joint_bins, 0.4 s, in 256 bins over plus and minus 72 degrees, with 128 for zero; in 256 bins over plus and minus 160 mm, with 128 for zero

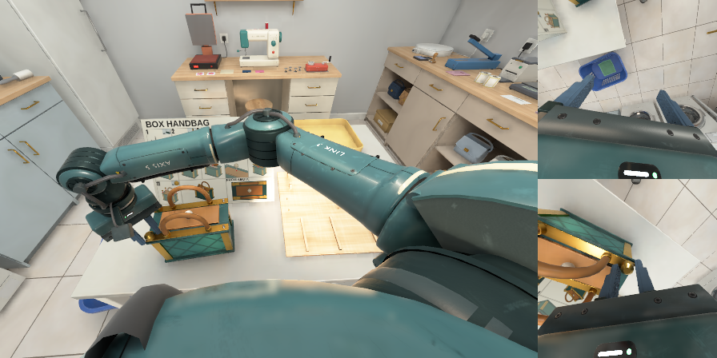R joints 82 -5 -91 72 -97 87 -122, 439 102 150, -1 -1 -100, -33 94 -1, 27. L joints 131 54 -113 79 -69 106 -120, 475 377 426, 0 0 -100, -61 79 0, 110. Torso joints 466. Base. Head -29 46. Camera 100 -39 575, 61 -34 -72, -49 -87 0

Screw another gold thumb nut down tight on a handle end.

129 128 127 128 129 127 98 4 128 128 128 128 128 128 128 255 128 128 128 128 128 128
